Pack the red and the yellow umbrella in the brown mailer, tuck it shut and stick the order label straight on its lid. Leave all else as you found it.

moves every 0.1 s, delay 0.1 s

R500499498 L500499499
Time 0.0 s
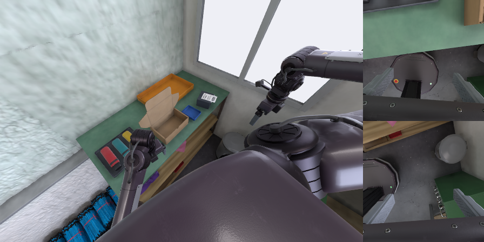C553 R598627346500600500580500560110e611526279 L467657304500600500580500560110e456628217 E463553

R500497498 L500497499
R500491499e500493502 L500492499e500492501
R499484499e500485502 L500484499e500483501
R499478498e500480502 L500478498e500479501
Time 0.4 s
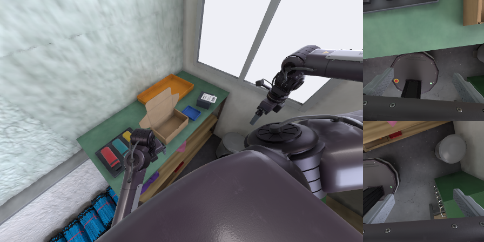C553 R598626346500600500580500560110e611527279 L467657304500600500580500560110e456629217 E463553

R500474498e500479500 L500474498e500479502
R500474498e500479500 L499475498e500479503
R500478498e500480502 L499479499e500479502
R500479499e500480502 L500480499e500479502
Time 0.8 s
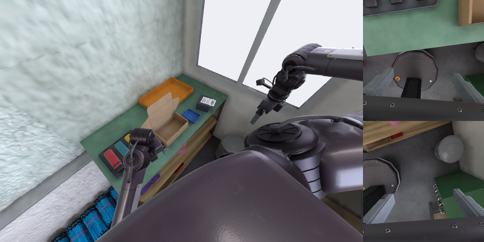C553 R598625346500600500580500560110e611526279 L467656304500600500580500560110e456629218 E463553

R500479499e500480502 L500479499e500479502
R500479498e500480502 L500479498e501479501
R500479498e500480502 L500479498e501479501
R499479498e500481502 L500480498e500479501
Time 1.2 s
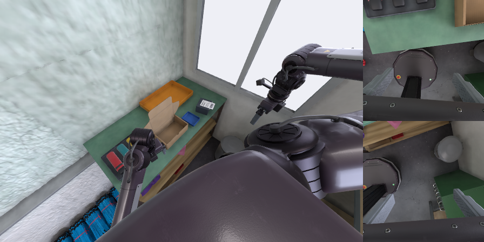C553 R598625346500600500580500560110e611526278 L467656304500600500580500560110e456629218 E463553

R499483498e500482504 L500483499e500480501
R500491499e500488504 L499491499e500485500
hold
hold
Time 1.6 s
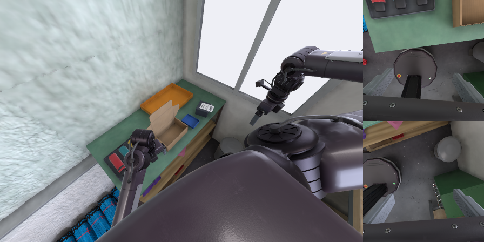C553 R598627346500600500580500559110e611526279 L466658304500600500580500560110e456628217 E463553

hold
R499498498
L500498498
hold
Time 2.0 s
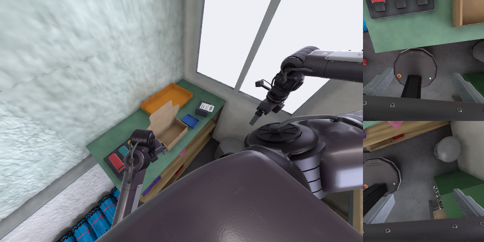C553 R598627346500600500580500560110e611526279 L466657304500600500580500560110e456628217 E463553

R497499501500498500500
R492500505501494500500
R487502509501491500500
R481503512500487500500
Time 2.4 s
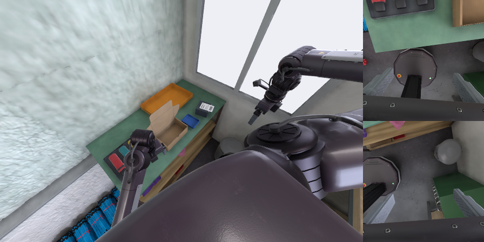C553 R596627348500600500577500564110e611526281 L466657304500600500580500560110e456628217 E463553

R475505515501483500500
R469507517501480500500
R462509518501478501500
R456511518502476502500
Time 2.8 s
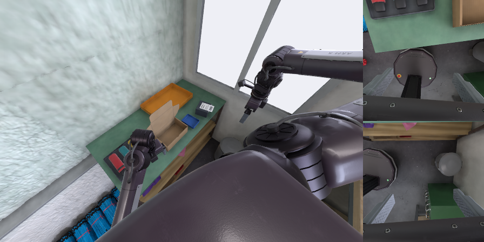C553 R584630355499600501556500583110e610530290 L467657304500600500580500560110e456628217 E463553

R449512517502473504500e491521533
R444514514502472505500e489523533
R439516509502471506500e488529532
R435516505503471508500e487536529
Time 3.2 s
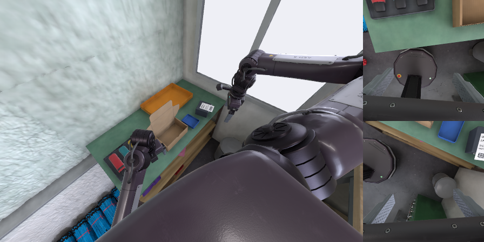C553 R560637363492600502517500599110e607539304 L467657303500600500580500560110e456628217 E463553

R433515501503472509500e486540525
R432514497503473511500e484541523
R434514493503475512500e483543517
R436511490504477513500e483546512
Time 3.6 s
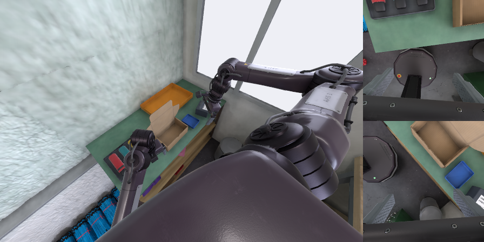C553 R530644363477597499474495596110e601556315 L467657303500600500580500560110e456628217 E463553

R441510487504479514500e483548506
R446508487504482515500e483547501
R453506486504485514500e484547495
R459505486505487514500e484545491
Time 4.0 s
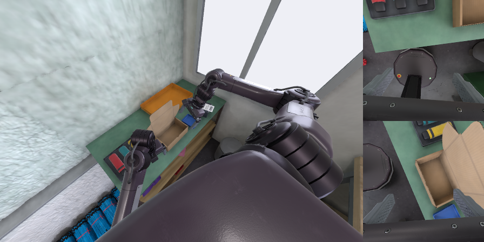C553 R505649359458590494448481583110e593577318 L467657303500600500580500560110e456628217 E463553

R466505488504489513500e484542487
R472505489504492512500e484539484
R478505490504495511500e486535482
R483506492503496509500e487530482
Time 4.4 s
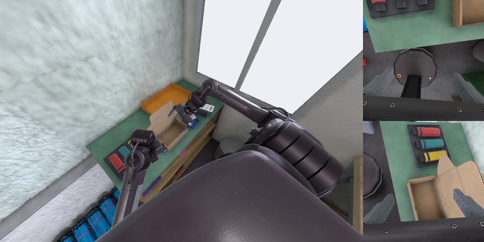C553 R490652354442581492441465573110e587596313 L467657303500600500580500560110e456628217 E463553

R488506493502497508500e488526483
R492506493502498507500e490522483
R495505494502499505500e491518484
R496504496501500504500e492513487
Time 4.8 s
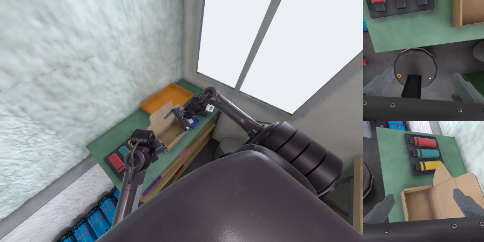C553 R486654352433574492443456569110e582607304 L467657303500600500580500560110e456628217 E463553

R498504496501500503500e494509491
R499502497e497506494
hold
hold
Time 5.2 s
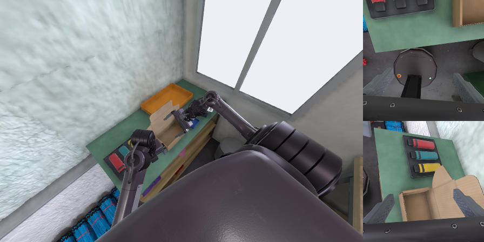C553 R485656351431572493444453569110e580612300 L467657303500600500580500560110e456628217 E463553

hold
hold
hold
R500498497
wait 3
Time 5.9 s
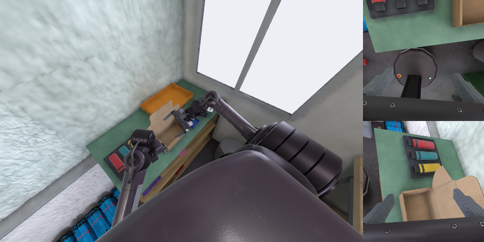C553 R485656350431572493444453569110e580612300 L467657304500600500580500560110e456628217 E463553

hold
Le493499503
Le489499504
Le489499504
Le491499505
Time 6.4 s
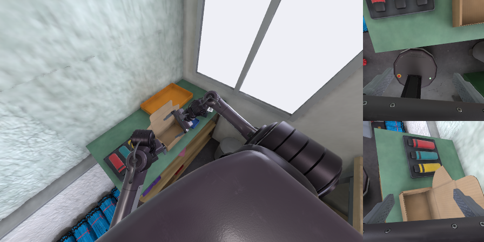C553 R485656351431572493444453569110e580612300 L467657303500600500580500560110e453628217 E463553

hold
hold
hold
B500499500
B501495502
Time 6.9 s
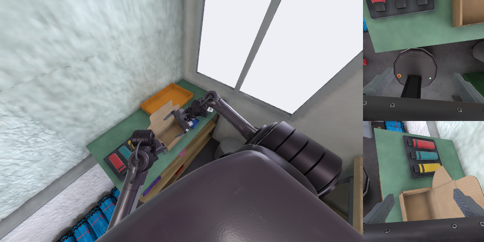C553 R485656350431572493444453569110e580612299 L467657303500600500580500560110e451628218 E463553

B503488504
B505480505
R501500501500500501500 B507473507
B508467509
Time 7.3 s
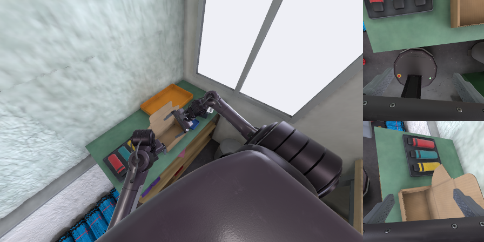C552 R485656351431572493444453569110e581612301 L468657304500600500580500560110e452628220 E463553

B509462511
R501499499 B511457512
B512453513
B512449514
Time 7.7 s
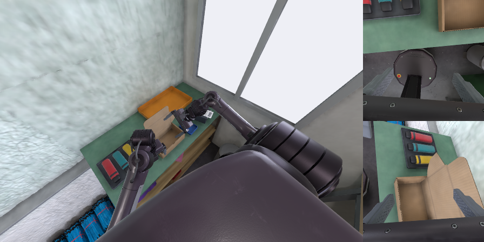C553 R485656351430571493445453569110e580612300 L467657304500600500580500560110e451628219 E463553

B513447515
B514446516
B514445516
B514445516
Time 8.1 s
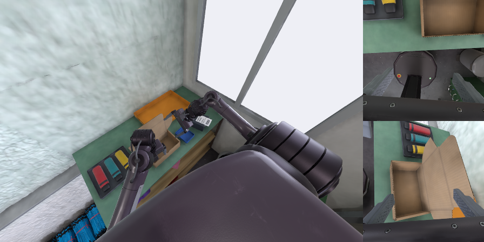C553 R485656351430571493445453569110e580612299 L467657304500600500580500560110e451628219 E463553

B513447515
B512450514
B512453513
B511456512
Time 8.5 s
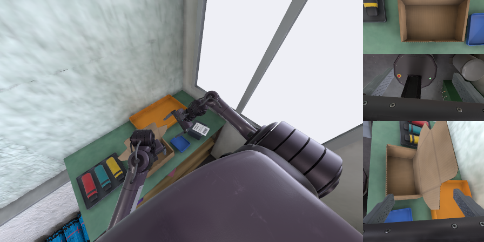C553 R484656350430571493445453569110e579612299 L467657303500600500580500560110e451628217 E463553

B509461511
B508467510
B507473508
B505479506
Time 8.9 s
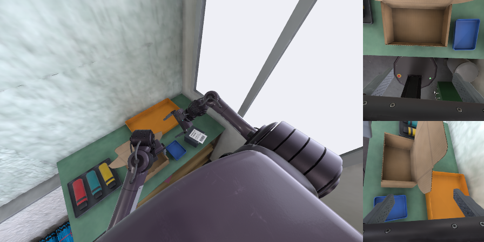C553 R484656350430571492445453569110e579612298 L467657303500600500580500560110e450628217 E463553

B503487504
B502494502
hold
hold
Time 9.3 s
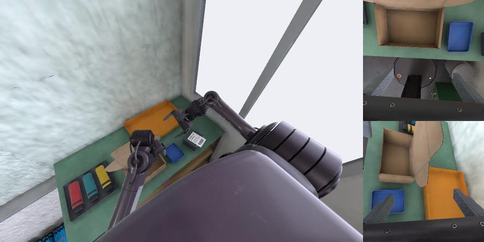C553 R484656350430571492445453569110e579612298 L466657303500600500580500560110e450628217 E463553

hold
hold
hold
hold
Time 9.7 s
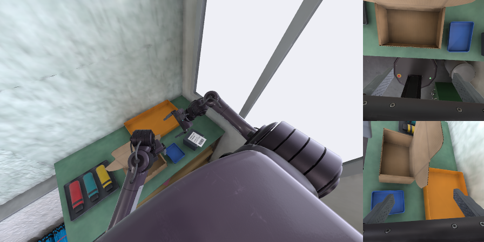C553 R485656351430571493445453569110e580612300 L467657304500600500580500560110e451628219 E463553

hold
hold
hold
E512501
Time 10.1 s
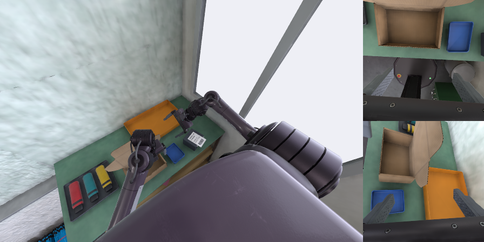C553 R485656350430571493445453569110e580612299 L467657303500600500580500560110e451628218 E463553

E538504
E571508
L500499499 E600511
E617512
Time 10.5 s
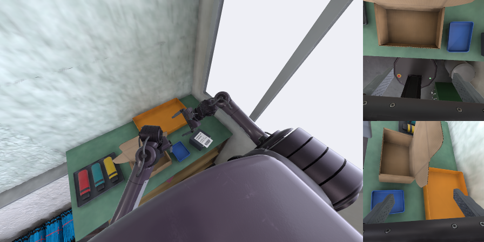C554 R501656352430571502455453576110e589612288 L477657308500600500588500548110e450627225 E471554

E616512
E598510
E565507
hold
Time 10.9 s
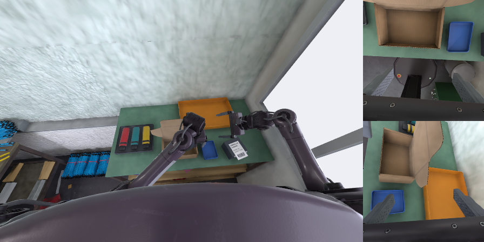C556 R559655338439571535496453588110e605611240 L517656310500600500600500501110e453626251 E500557

hold
hold
hold
R499499499
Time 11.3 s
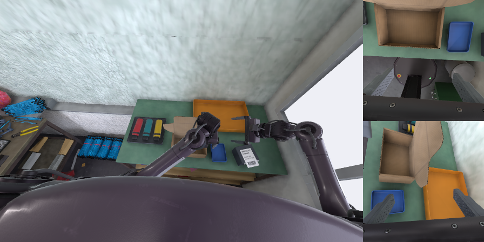C557 R571654331444571542506453588110e606611228 L526656308500600500599500489110e456626257 E506557

hold
L499500499500500500461
L490502500501500500500
L477505501502500500500
L464509502503499499500
L456512503504499499500
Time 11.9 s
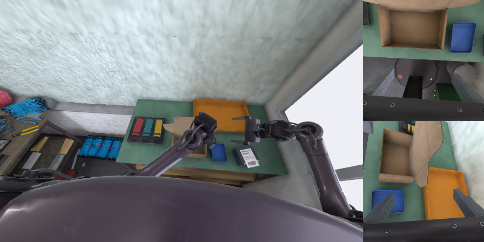C557 R571654331444571542506453588110e605610228 L521657309500600501599501489100e452627255 E506557

L452513503505499500500
L452513503505499500500
L453514504504499500500
L453514504504500500500
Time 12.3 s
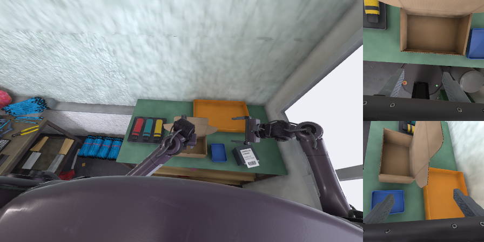C557 R571654331444571542506453588110e606610228 L501663311501600508600500490071e437628245 E506557

L452513504505500500500
L452513504505499500500
L453513503504499500500
L453513504504499500500
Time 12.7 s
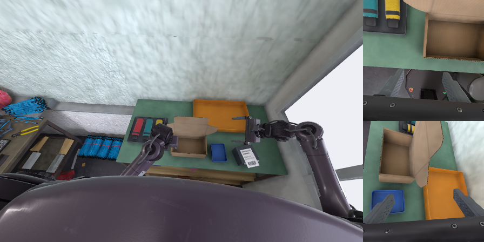C557 R571654331444571542506453588110e606610228 L480669313501599515600500491071e429626231 E506557

L454514506505499500500
L454515509505499500500
L460519516506499500500
L469524525506498500500
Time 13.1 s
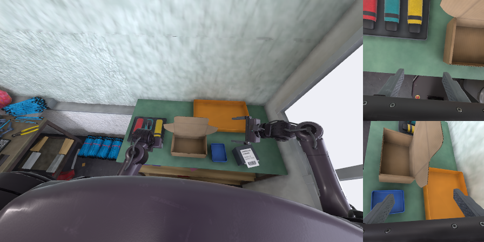C557 R571654331444571542506453588110e606610229 L460675316502598521600500492071e437624217 E506557

L481526534506498499500
L493526540506499499500
L502525542506499500500
L506524543506499500500
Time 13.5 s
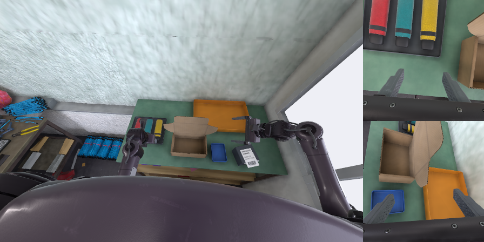C557 R571654331444571542506453588110e606610229 L450687330502595530600500494071e447626223 E506557

L508524543506499499500
L508524542505499499500
L507520537505500500500
L506515530504500500500
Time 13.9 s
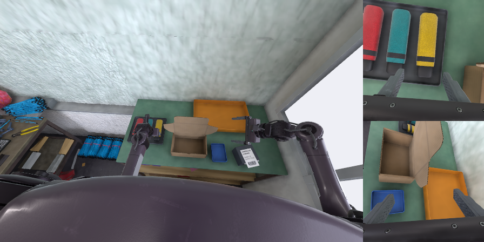C557 R571654331444571542506453588110e606610228 L453698349502593537600500496071e448628240 E506557

L504509518
L502502507
L500499500501500500500
hold
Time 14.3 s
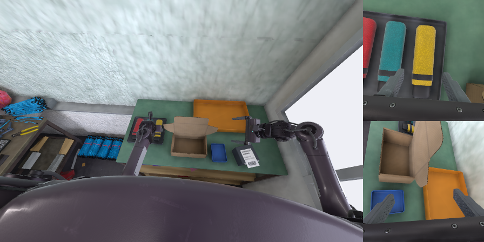C557 R571654330444571542506453588110e606610228 L455703357502592540600500496071e449628248 E506557

L500500499
L500506503
L500514507
L500519510
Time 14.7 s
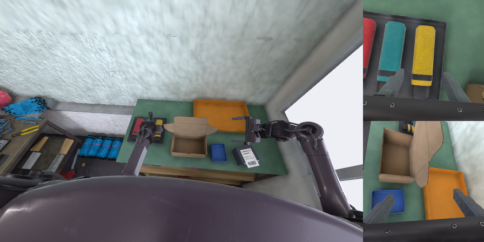C557 R571654331444571542506453588110e606610228 L455704358502591541600500496071e449628249 E506557

L500521510
L500520508
L499517506
L499515506
